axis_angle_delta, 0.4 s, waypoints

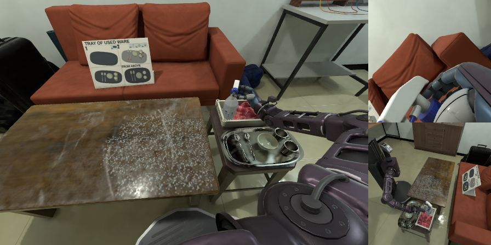R 510 -477 184, 77 64 0, 64 -77 0, 54, tips 15 1 104, 19 64 106, 4 72 105, -11 71 102, -23 63 92. Base. Head -24 49. Camera 121 -34 572, 60 -27 -75, -41 -91 0

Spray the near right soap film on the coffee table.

position: 0.0 0.0 -0.4; rotation: -0.04 1.00 -0.07 0.3; gripper: 8.1; thumb: -0.2 -1.2 -0.1; index: -0.1 2.3 0.0; middle: 0.0 1.7 0.0; ring: 0.1 1.4 0.0; little: 0.0 2.1 -0.4
base: 0.0 0.0 0.0
